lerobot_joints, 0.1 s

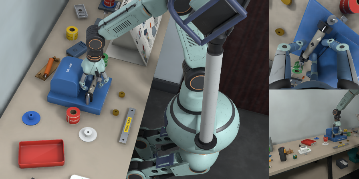R joints -11 6 116 -3 47 16, 379 72 76, 0 0 -100, 100 -5 0, 50, tips 0 -33 147, 28 16 147, -28 17 147. Torso joints 166. Camera 182 1252 1354, 1 -68 -73, -98 -16 13
{"j1.pos": -10.7, "j2.pos": 6.5, "j3.pos": 116.3, "j4.pos": -3.0, "j5.pos": 46.7, "j6.pos": 15.6, "grip.pos": 35, "thumb_x.pos": 0.0, "thumb_y.pos": -33.0, "thumb_z.pos": 146.7, "index_x.pos": 28.2, "index_y.pos": 16.4, "index_z.pos": 146.8, "middle_x.pos": -28.1, "middle_y.pos": 16.7, "middle_z.pos": 146.9, "t1.pos": 166.2}

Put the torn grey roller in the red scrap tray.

{"j1.pos": -10.7, "j2.pos": 6.6, "j3.pos": 116.5, "j4.pos": -3.1, "j5.pos": 46.2, "j6.pos": 15.8, "grip.pos": 35, "thumb_x.pos": 0.0, "thumb_y.pos": -32.9, "thumb_z.pos": 146.7, "index_x.pos": 28.4, "index_y.pos": 16.4, "index_z.pos": 146.9, "middle_x.pos": -27.7, "middle_y.pos": 17.1, "middle_z.pos": 146.8, "t1.pos": 166.3}
